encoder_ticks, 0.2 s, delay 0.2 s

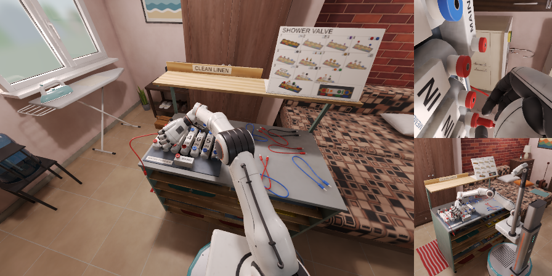R joints -32 54 58 30 103 149, 540 577 946, 6 81 -59, -100 8 0, 10, tips 23 44 154, 25 88 156, 9 63 97, -14 57 87, -31 56 78. Torso joints 470. Base. Head 14 43. Camera 22 178 1541, 71 17 -69, 23 -97 0
1686,2660,2711,2384,3224,3738,10,23,44,154,25,88,156,9,63,97,-14,57,87,-31,56,78,470,0,0,2048,2202,2542

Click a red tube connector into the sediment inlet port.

1689,2677,2674,2382,3264,3754,8,24,45,154,25,87,156,9,62,104,-14,57,93,-30,56,82,470,0,0,2048,2202,2542
